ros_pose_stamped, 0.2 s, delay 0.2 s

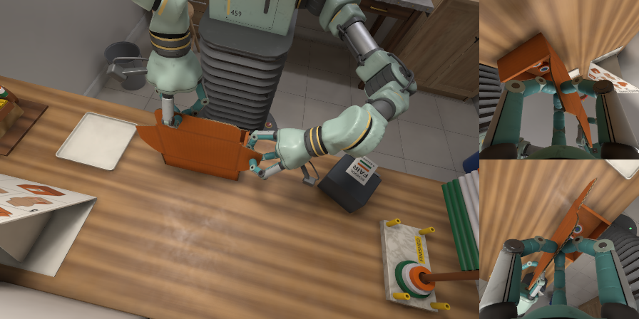R 601 -54 236, 14 2 -99, -99 -2 -14, 6, tips 0 -12 133, 10 6 133, -8 6 134. L 598 113 140, 5 -72 -69, 100 7 0, 6, tips 0 10 133, 9 -5 133, -10 -6 133. Base. Camera 889 95 633, -50 -1 -87, -21 97 11
right_pose: {position: {x: 0.6009, y: -0.0535, z: 0.2365}, orientation: {x: -0.712, y: 0.699, z: -0.042, w: 0.057}}
right_gripper: {position: 0.0056}
right_thumb: {thumb_x: 0.0000, thumb_y: -0.0116, thumb_z: 0.1332}
right_index: {index_x: 0.0095, index_y: 0.0057, index_z: 0.1332}
right_middle: {middle_x: -0.0079, middle_y: 0.0056, middle_z: 0.1338}
left_pose: {position: {x: 0.5983, y: 0.1127, z: 0.1397}, orientation: {x: 0.628, y: 0.673, z: -0.266, w: 0.286}}
left_gripper: {position: 0.0056}
left_thumb: {thumb_x: 0.0000, thumb_y: 0.0105, thumb_z: 0.1333}
left_index: {index_x: 0.0091, index_y: -0.0055, index_z: 0.1329}
left_middle: {middle_x: -0.0096, middle_y: -0.0059, middle_z: 0.1330}
base: {forward: 0.0000, left: 0.0000, turn_left: 0.000}

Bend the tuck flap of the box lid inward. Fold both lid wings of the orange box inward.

right_pose: {position: {x: 0.6017, y: -0.0532, z: 0.2363}, orientation: {x: -0.712, y: 0.699, z: -0.042, w: 0.057}}
right_gripper: {position: 0.0000}
right_thumb: {thumb_x: 0.0000, thumb_y: -0.0092, thumb_z: 0.1303}
right_index: {index_x: 0.0037, index_y: 0.0022, index_z: 0.1296}
right_middle: {middle_x: -0.0012, middle_y: 0.0012, middle_z: 0.1298}
left_pose: {position: {x: 0.5984, y: 0.1126, z: 0.1394}, orientation: {x: 0.628, y: 0.673, z: -0.266, w: 0.286}}
left_gripper: {position: 0.0000}
left_thumb: {thumb_x: 0.0000, thumb_y: 0.0082, thumb_z: 0.1315}
left_index: {index_x: 0.0051, index_y: -0.0029, index_z: 0.1313}
left_middle: {middle_x: -0.0057, middle_y: -0.0029, middle_z: 0.1316}
base: {forward: 0.0002, left: 0.0000, turn_left: 0.000}
